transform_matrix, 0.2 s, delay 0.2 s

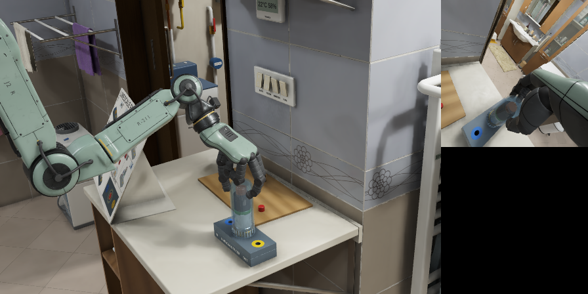R 562 -92 171, 1 0 -100, 45 -89 0, 47, tips 13 21 148, 31 88 150, 8 87 150, -14 51 67. Base. Camera 6 -1056 753, 43 81 -39, 87 -49 -7
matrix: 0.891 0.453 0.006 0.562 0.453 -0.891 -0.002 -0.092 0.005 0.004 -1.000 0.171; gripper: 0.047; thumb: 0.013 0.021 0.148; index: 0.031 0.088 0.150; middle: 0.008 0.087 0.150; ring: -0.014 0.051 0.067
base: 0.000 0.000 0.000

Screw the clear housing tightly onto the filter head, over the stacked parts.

matrix: 0.898 0.439 0.006 0.564 0.439 -0.898 -0.002 -0.091 0.004 0.004 -1.000 0.171; gripper: 0.049; thumb: 0.013 0.020 0.148; index: 0.031 0.089 0.150; middle: 0.008 0.088 0.150
